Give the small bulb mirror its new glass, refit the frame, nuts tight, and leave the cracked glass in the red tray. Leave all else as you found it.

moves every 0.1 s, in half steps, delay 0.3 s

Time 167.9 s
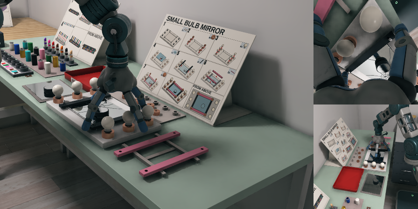C522 R476616505500600500436500577160t500374636i599500655m500627635r401500654e423502510

Rr511500504
hold
Ri491500503r509500503
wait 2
R500482500
R502458500498502500500
R504432497500510500500
R513420490500520500500
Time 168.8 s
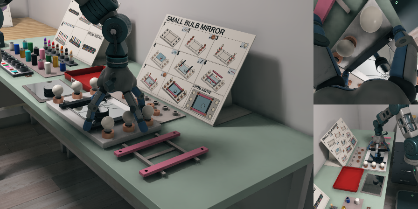C522 R476616504500600500436500577160t500374636i599500654m500627635r403500654e422501510

R534434467500546500500
R557460447500570502500
R571482433500582502500
R573496431500584500500
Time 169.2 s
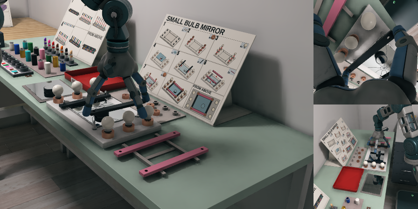C522 R478601503501600500446501584160t500374636i599500654m500627635r403500654e418496510

R573500433500584500500
R573500433502584500500
R573504431500584498500
R569510433500582498500e558548455
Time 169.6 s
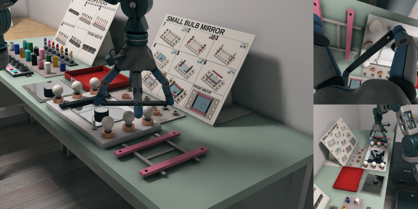C522 R492598489499600499504501600160t500374636i599500654m500627635r403500654e431502502

R561532445500574498500
R546556457500562498500
R527570476500538498500
R509570493
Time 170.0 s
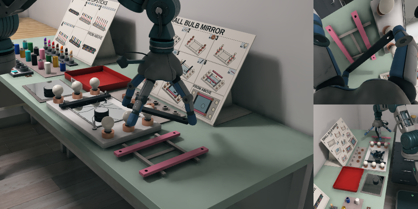C522 R508599476499600500562501579160t500374636i599500654m500627635r403500654e444512492

R500558502
R498540500
R498520500
R498506500
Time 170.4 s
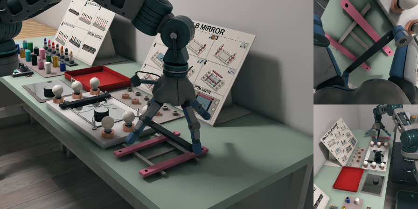C522 R513613471499600500578501562160t500374636i599500654m500627635r403500654e450519489

hold
hold
Ri508500496r492500496
Ri514500492r484500491
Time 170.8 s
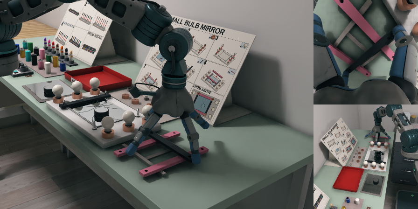C522 R513617471500600500578500563160t500374636i599500654m500627635r403500654e451520489

Ri518500489r481500489
Ri508500495r490500494
Ri498500501r501500501
Ri493500505r506500505
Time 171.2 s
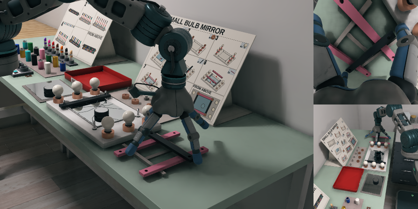C522 R513617471500600500578500563160t500374636i610500648m500627635r390500648e451520489

Rr506500505
hold
hold
R500476500i499500501
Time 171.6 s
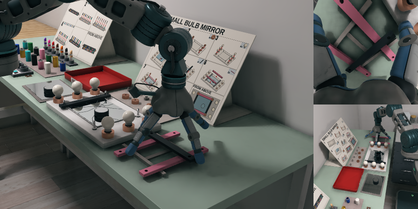C522 R513617471500600500578500563160t500374636i608500649m500627635r391500649e451520489

R500448500500502500500
R495418505500506500500
R486406514500512500500
R462424542500526500500
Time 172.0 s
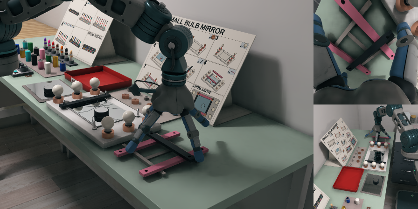C522 R513612471500600500578500562160t500374636i607500651m500627635r393500651e449518489

R436456572500542502500e435458556
R422482588500548502500
R418494589500550502500
R417500587500550502500
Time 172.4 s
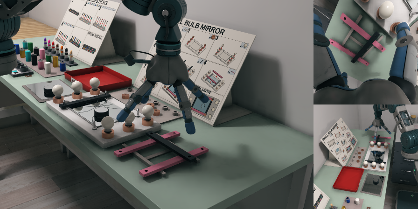C522 R505597480500600500589500546160t500374636i606500651m500627635r393500651e439507496

R418500589500550502500
R418500589500550502500
R418500589500550502500
R418500589502550500500
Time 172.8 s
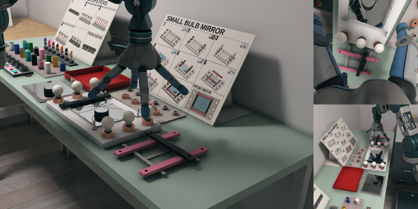C522 R487596498500600500600500510160t500374636i606500651m500627635r393500651e422499508

R418500589502550500500
R418498587500550502500
R419500586500550502500
R425502584500550502500
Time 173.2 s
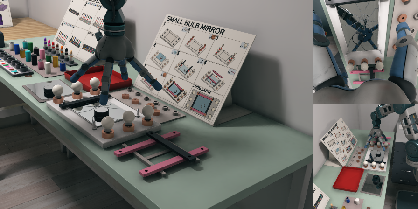C522 R469596517501600500596499472160t500374636i606500651m500627635r393500651e406494517

R432504574500548502500e443498526
R448512558502548502500e458502518
R461516540502546500500
R482512519500530500500
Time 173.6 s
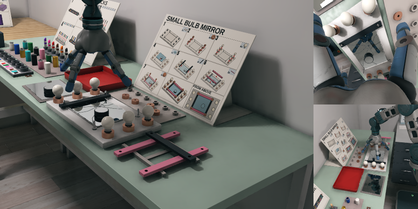C522 R452597534500600500579499438160t500374636i606500651m500627635r393500651e393491524

R495504507
hold
hold
R502522498
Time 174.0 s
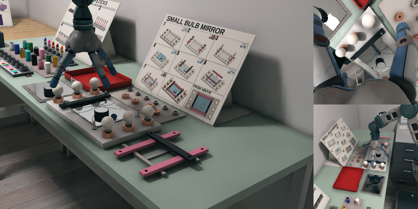C522 R447599540501600500563499422160t500374636i606500651m500627635r393500651e390492526

R502546498
R500560500500500502500
R500560500
R500552500
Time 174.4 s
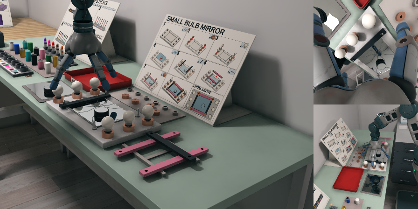C522 R447604540500600500563500422160t500374636i606500651m500627635r393500651e392493526

R500540500
R500522500
hold
hold
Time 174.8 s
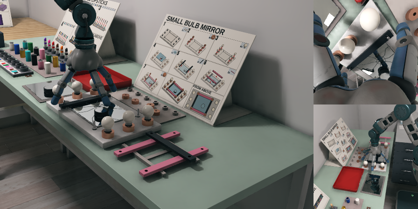C522 R447615540499600500563500422160t500374636i606500651m500627635r393500651e399497528

hold
Ri488500506r513500506
Rr510500505
Ri489500505r510500504
Ri492500503r508500503
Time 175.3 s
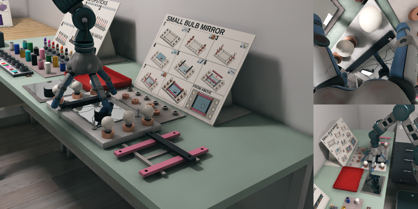C522 R447616540500600500563500422160t500374636i605500652m500627635r395500652e399498528

Ri492500503r509500503
hold
hold
Ri492500503
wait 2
R500478500
R502452498500498500500
R506428489500490500500
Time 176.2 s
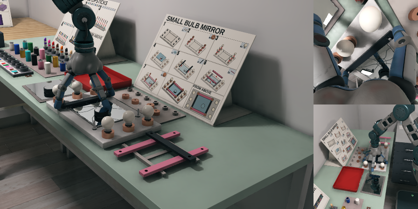C522 R447616540500600500563500422160t500374636i598500655m500627635r402500654e399498528

R517418475500482500500
R535436450500468500500
R552466426500456502500
R562488412500452502500
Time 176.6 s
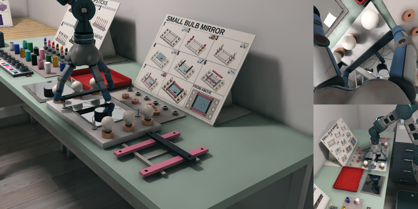C522 R448604538500600500567500426160t500374636i598500655m500627635r402500654e393492525

R564498410500452500500
R564500410500452500500
R564500410498450500500e558518465
R564502410498450500500e555520464
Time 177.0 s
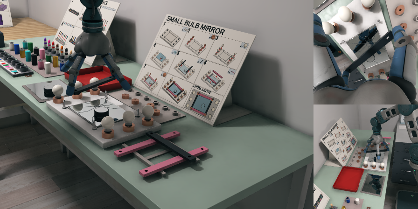C522 R459598523500600501587501451160t500374636i598500655m500627635r402500654e401492519

R562500410500452498500e555522460
R562500410500452498500
R562500410500452498500
R562500410500452500500
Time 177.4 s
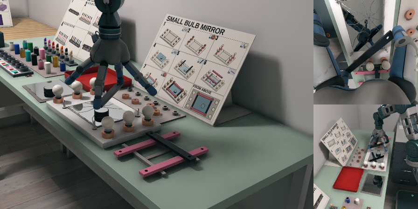C522 R473598504499600500599501486160t500374636i598500655m500627635r402500654e414496510

R562500410498450500500
R562502412498450498500
R562506414500452498500
R557522419500452498500
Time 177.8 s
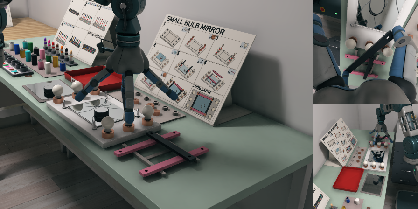C522 R487598484499600500597501523160t500374636i598500655m500627635r402500654e427501500

R550544428500456498500e553546450
R530566457500472498500e542548466
R510578486e526540484
R500568502
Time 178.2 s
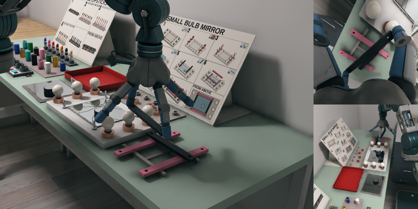C522 R500601467499600500583501556160t500374636i598500655m500627635r402500654e440509489

R499548504
R498524502
hold
hold
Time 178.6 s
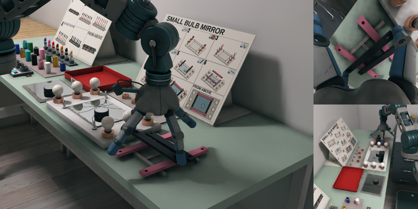C522 R503615463499600500578500563160t500374636i598500655m500627635r402500654e445516486

hold
R500500500i508500496r492500496
Ri514500492r486500492
Ri518500489r482500489
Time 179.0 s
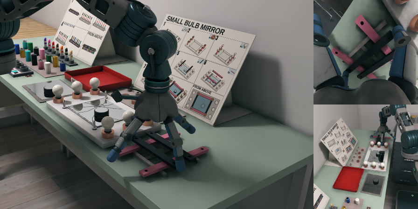C522 R503617463500600500578500563160t500374636i598500655m500627635r402500654e445516486

Ri508500495r492500495
Ri499500501r501500501
Ri494500504r506500504
Ri495500504r506500504
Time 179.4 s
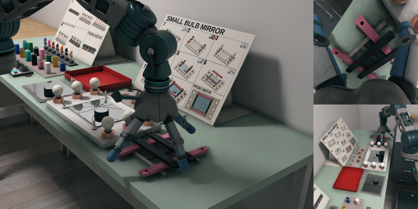C522 R503617463500600500578500563160t500374636i613500646m500627635r387500646e445516486

Ri497500502
hold
hold
R500482500
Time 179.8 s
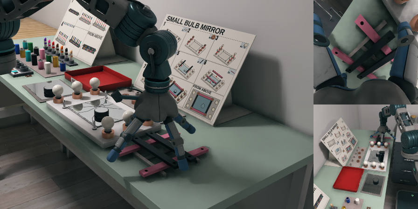C522 R503617463500600500578500563160t500374636i607500650m500627635r393500650e445516486

R500464500
R500450500
R500446500
R500464500
hold
